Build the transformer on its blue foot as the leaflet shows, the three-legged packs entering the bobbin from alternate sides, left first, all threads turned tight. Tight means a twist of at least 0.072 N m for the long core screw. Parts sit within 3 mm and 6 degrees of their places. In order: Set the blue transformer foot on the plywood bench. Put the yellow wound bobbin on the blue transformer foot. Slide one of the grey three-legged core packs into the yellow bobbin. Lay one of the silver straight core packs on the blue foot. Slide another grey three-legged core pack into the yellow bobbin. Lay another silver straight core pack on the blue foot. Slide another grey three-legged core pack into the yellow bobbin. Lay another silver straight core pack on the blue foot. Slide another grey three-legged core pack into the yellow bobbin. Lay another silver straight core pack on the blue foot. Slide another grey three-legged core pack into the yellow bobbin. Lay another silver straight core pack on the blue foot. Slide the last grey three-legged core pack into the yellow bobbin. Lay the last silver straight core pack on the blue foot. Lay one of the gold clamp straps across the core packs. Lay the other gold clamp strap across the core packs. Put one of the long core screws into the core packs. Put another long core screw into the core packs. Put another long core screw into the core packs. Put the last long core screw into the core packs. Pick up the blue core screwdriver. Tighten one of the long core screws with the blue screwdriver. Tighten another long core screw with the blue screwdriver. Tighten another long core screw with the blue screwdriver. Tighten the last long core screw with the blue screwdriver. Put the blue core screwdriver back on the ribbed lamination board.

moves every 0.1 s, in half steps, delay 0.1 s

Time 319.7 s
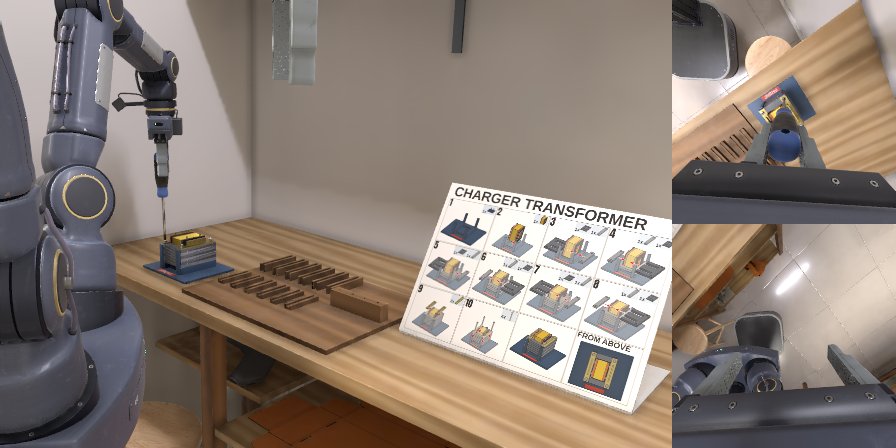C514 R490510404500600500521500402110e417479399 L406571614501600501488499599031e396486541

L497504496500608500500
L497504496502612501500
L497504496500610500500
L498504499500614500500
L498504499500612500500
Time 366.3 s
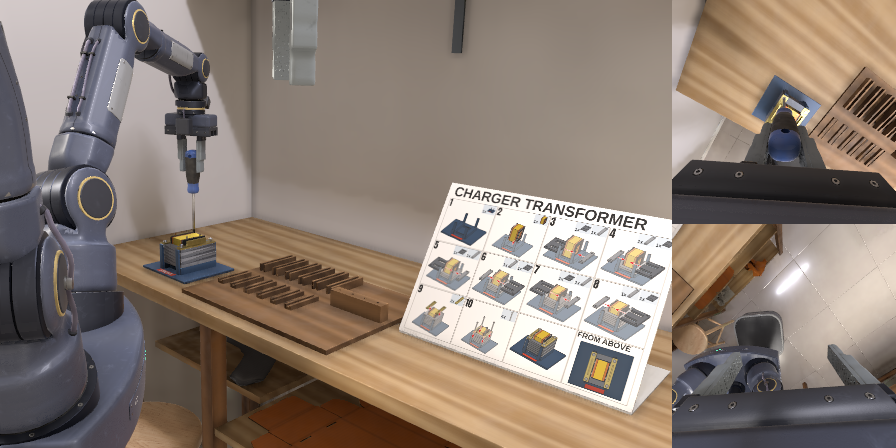C514 R490510404500600500521500402110e417479399 L418571628499600498597500476031e402494554

L499472497500480500500
L499476497500448500500
L501480498500416500500
L504486493500398500500
L511494488500400500500
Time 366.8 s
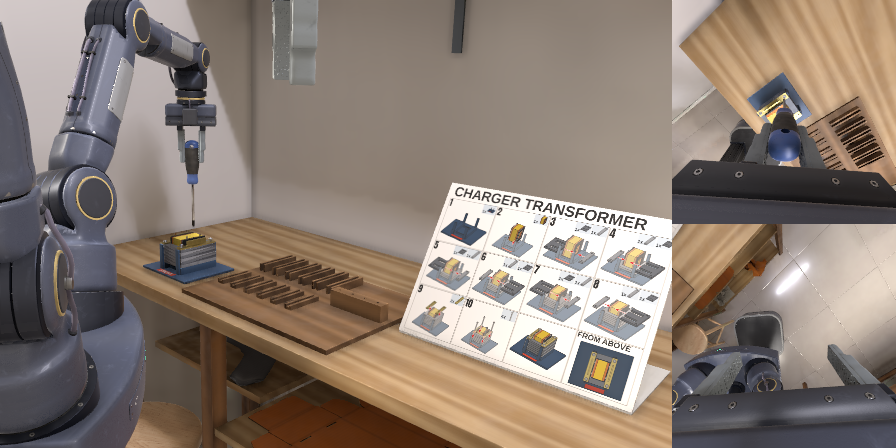C514 R490510404500600500521500402110e417479399 L419565628500600498595500531031e403493553

L516498483500398500500
L519498481501396498500
L521498477501396498500
L524496476500396500500
L524498476500396500500
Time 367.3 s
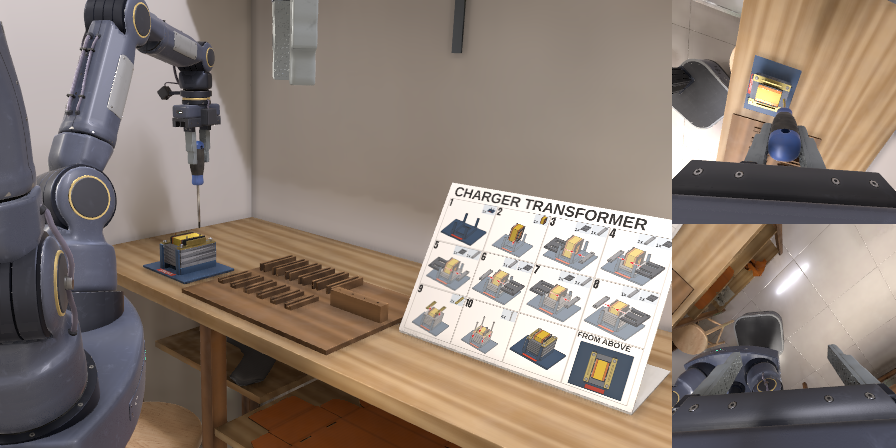C514 R490510404500600500521500402110e417479399 L425566623502600499531500595031e405491549

L524498476500398500500
L520500479500398500500
L517502482500396500500
L512502486500394500500
L507500490500404500500e498496495
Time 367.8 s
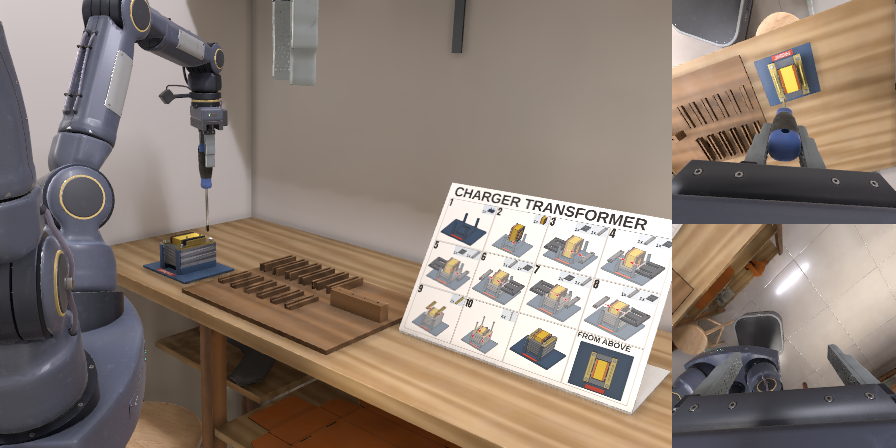C514 R490510404500600500521500402110e417479399 L430566618501600501442500581031e406489545

L503498495500438500500
hold
L499498497500496500500
hold
hold
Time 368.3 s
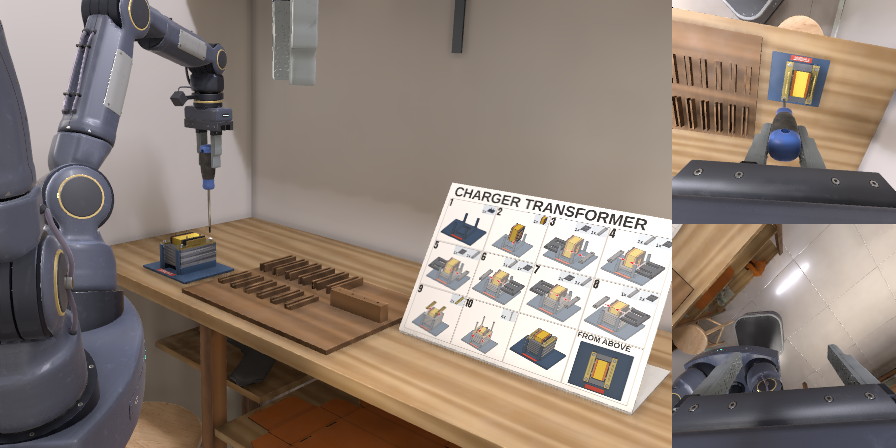C514 R490510404500600500521500402110e417479399 L431566618501600501422500562031e405489545

L498502499501502498500
L497508501501504498500
L498510499503506499500
L498510499503508499500
L499512497
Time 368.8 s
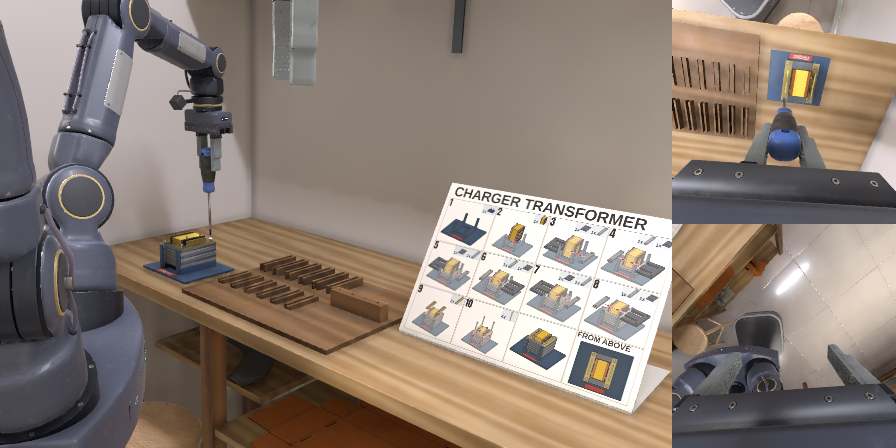C514 R490510404500600500521500402110e417479399 L431569618502600502424500565031e405489545

L498514499500508500500
L499510497500548500500
L499504497498592499500
L500502496498618499500
L500502496500622500500
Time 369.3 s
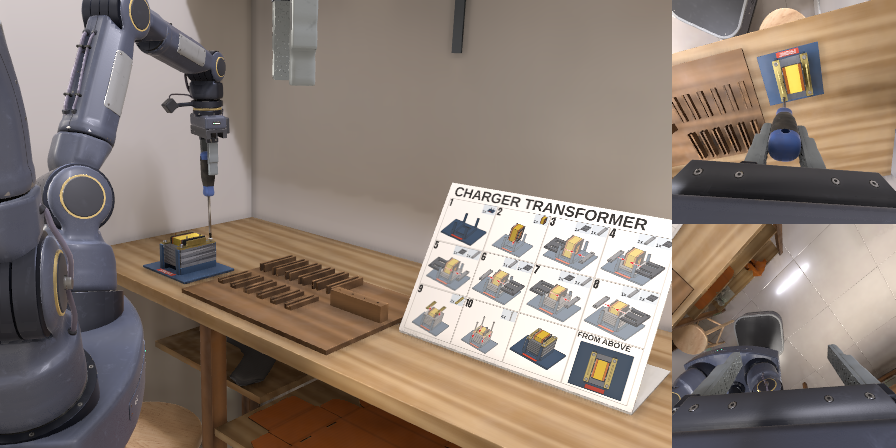C514 R490510404500600500521500402110e417479399 L431570618502600501471500596031e405489547

L498502495500620500500
L498502495498622499500
L497502496498620499500
L497502496498620499500
L497502496498622499500
